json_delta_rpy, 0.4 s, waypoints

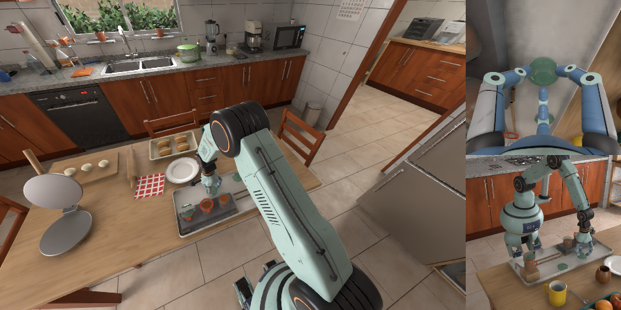R 499 93 32, 1 0 -100, 92 -40 1, 44, tips 0 -30 147, 26 15 147, -26 15 147. Base. Camera 46 177 763, 63 -29 -72, -42 -91 0

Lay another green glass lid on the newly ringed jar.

{"arm": {"position": {"x": -0.3, "y": 0.1, "z": -1.6}, "grip": 0.26, "thumb": {"thumb_x": 0.0, "thumb_y": 6.5, "thumb_z": 0.0}, "index": {"index_x": -5.1, "index_y": -3.0, "index_z": 0.0}, "middle": {"middle_x": 5.5, "middle_y": -3.1, "middle_z": 0.0}}, "base": {"forward": 0.2, "left": 0.0, "turn_left": 0.0}}
